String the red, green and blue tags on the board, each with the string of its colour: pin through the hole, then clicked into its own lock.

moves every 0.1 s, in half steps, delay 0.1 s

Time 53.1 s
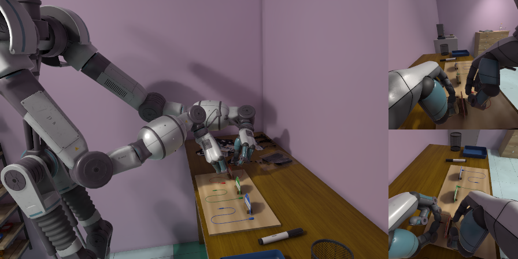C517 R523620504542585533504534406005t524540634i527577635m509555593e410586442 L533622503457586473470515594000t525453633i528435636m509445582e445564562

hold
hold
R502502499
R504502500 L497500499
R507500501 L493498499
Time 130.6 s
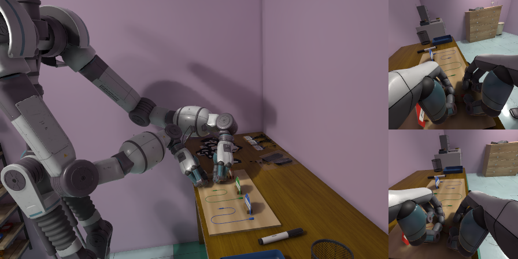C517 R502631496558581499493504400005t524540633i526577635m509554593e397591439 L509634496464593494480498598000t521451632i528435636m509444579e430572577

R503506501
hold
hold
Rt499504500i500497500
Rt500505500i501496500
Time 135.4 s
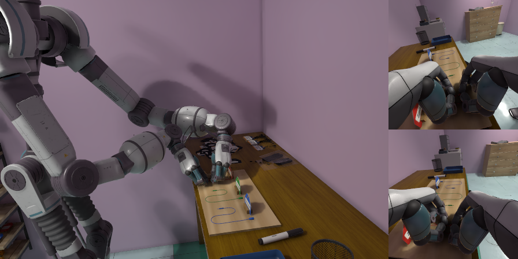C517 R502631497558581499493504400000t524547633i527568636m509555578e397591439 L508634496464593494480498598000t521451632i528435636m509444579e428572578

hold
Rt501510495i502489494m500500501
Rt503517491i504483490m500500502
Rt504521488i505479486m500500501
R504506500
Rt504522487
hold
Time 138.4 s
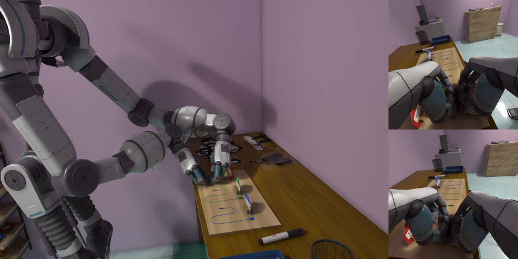C517 R502631497558581499493504400000t522548632i527569636m509555579e397591440 L507633496463593494480498598000t521450632i528435636m509444579e428572578

hold
hold
R512508498500502500500
R512510496
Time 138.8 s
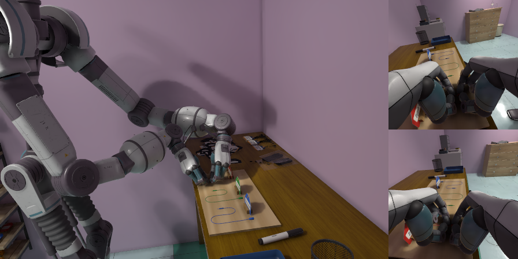C517 R502631497558581499493504400000t521548631i527569636m509555579e397591440 L506633496462592494480498598000t521450632i528435636m509444579e428572578

R512512496500504500500
R512514496
hold
hold
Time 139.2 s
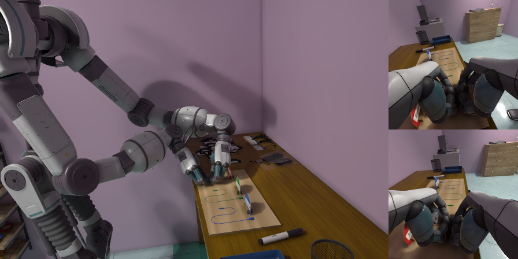C517 R502631497559581498491504400000t521549631i527569636m509555579e397591441 L506633496462592494480498598000t521450632i528435636m509444579e428572578

Rt506520490i505478485m500501499 L480504497
L473504496
R512514496500502500500 L475506495
hold
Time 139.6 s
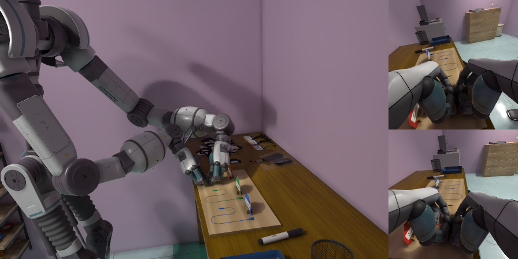C517 R502631497558581498491503400000t519549630i527569636m509556579e397591441 L505633496462592494479498598000t520450632i528434636m509444579e427573579

L483504498
hold
hold
hold
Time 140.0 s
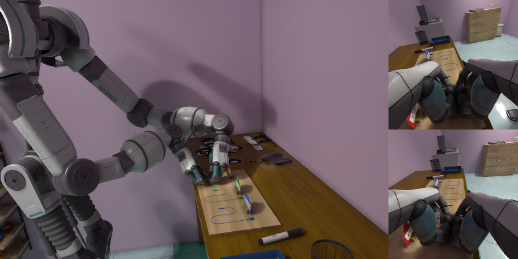C517 R502631497558581497490504401000t520549630i527569636m509556578e397591441 L504633496462592494479498598000t520450632i528434636m509444579e427573579

hold
hold
hold
R510510497 L495506498
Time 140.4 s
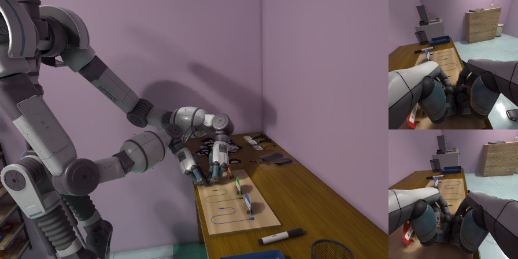C517 R502631497559581497490504401000t520549630i527569636m509556578e397591441 L504633496462592494479498598000t520450632i528434636m509444579e427573579

R504508498 L504506500
R504504498 L514504501
R505500497 L523502501
R510500497 L524502503
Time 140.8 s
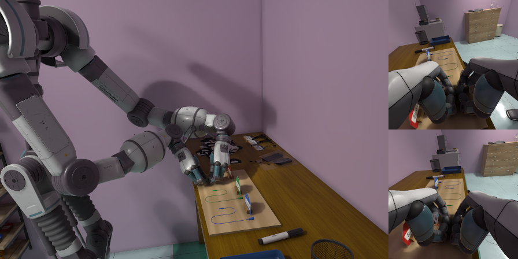C517 R502631497558581497490504401000t521549631i527568637m509556578e397591441 L506633496462592494480498598000t521450632i528435636m509444579e428573578

R511502499t506519490i504479485 L517502502
Rt506515493i504482489m500500499 L510504502t507481489i505521485
R501504502t505511495i503486491m500500498 Lt506483491i504519487m500500499
Rt504509497i502488493 Lt505487493i503516490
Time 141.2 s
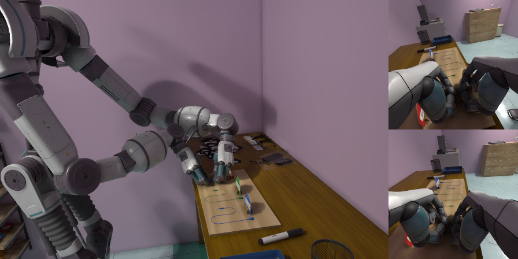C517 R503631496558581497490503401000t521549632i527568637m509556578e398591442 L510633496462592494480498598000t521450632i528435636m509444579e430571576

Rt504510495i503487492m500499500 Lt506485492i504518488
Rt504513494i503485491m500500501 Lt505486493i503516489
R500504500t504515492i503483489 Lt506484491i504517487
Ri501483488m500500501 Lt506481489i504520485m500500501
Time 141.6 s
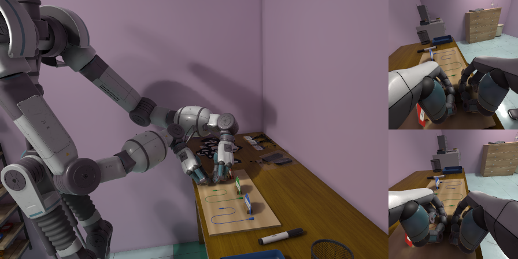C517 R504631496558581497490504401000t523549632i530568637m509556578e398591442 L510633496462592494480498598000t521450633i528435637m509444578e431571576

Rt503508496i501490492m500499504 Lt507479487i505522483
Rt502493501i499507497m500499507
Rt502484500i498518499m500499512
Rt501479501i497520499m500501509
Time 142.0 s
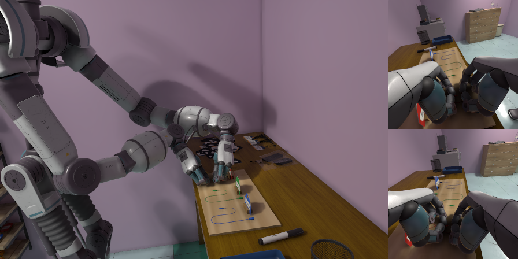C517 R503631496558581497490503401000t524547632i528570634m509555583e398591442 L509633496462592494480498598000t521450632i528435637m509444579e431571576

Rt500480501i498514500m500500507
Rt500491501i498508501m500500504
Rt500499501
Rt500503500i499504501
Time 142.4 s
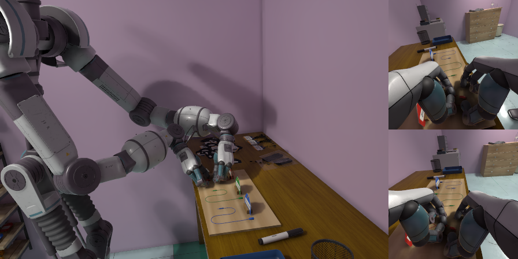C517 R503631497558581497490503401024t525526633i525587634m509555592e398591442 L509633496462592494480498598000t521450632i528435637m509444579e431571576

hold
Ri499503501
R500502500
R500500500i499502502
R499494498
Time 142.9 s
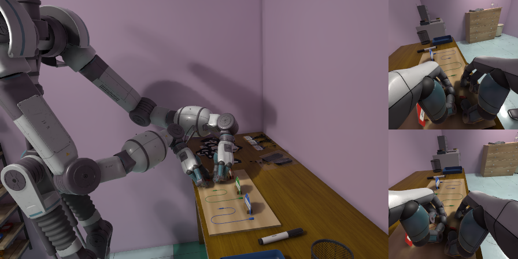C517 R503631497558581497490503401022t524529633i525588634m509555593e398591442 L509633496462592494480498598000t521450632i528435637m509444579e431571576

R495488498e502498490
R486476499i500499500e500500487
R478464498i501498499
R471460497i501497499
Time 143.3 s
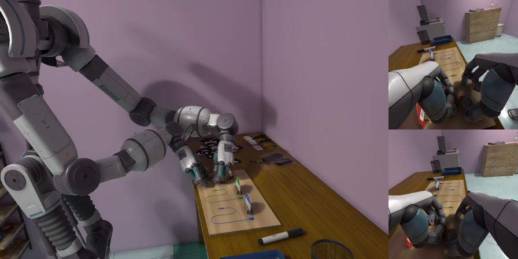C517 R502628496559581497490504401022t524529633i525590636m509555593e398591440 L510633496462592494480498598000t521450632i528435637m509444579e430571576

R472460499i500498499e477508499
R479470500e473508510
R488482499e478508514
R496494500e487504509 L498504501500500500500
